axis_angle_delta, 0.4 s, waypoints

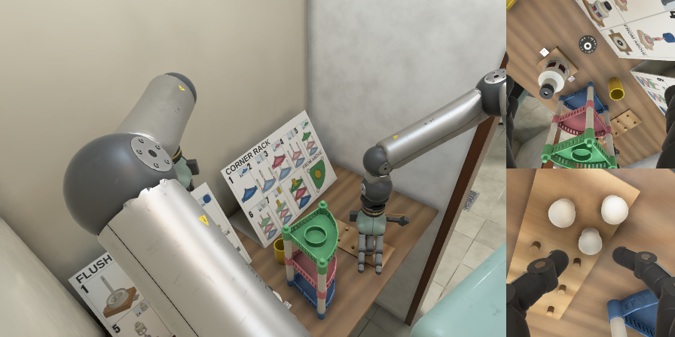R 463 -232 63, 0 1 -100, -72 69 0, 37, tips 0 -28 145, 23 100 132, 0 27 146, -23 100 132. L 633 203 376, -1 0 -100, 85 -52 -1, 126, tips 0 76 145, 23 -74 147, 0 -74 147, -23 -74 147. Base. Camera 80 309 916, 68 -36 -64, -55 -83 -12

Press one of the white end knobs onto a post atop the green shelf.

right position: 0.0 0.1 -1.8; gripper: 3.8; thumb: 0.0 0.0 0.0; index: 0.0 0.4 -0.4; middle: 0.0 0.0 0.0; ring: 0.0 0.4 -0.4
left position: 0.0 0.0 0.0
base: 0.0 0.0 0.0
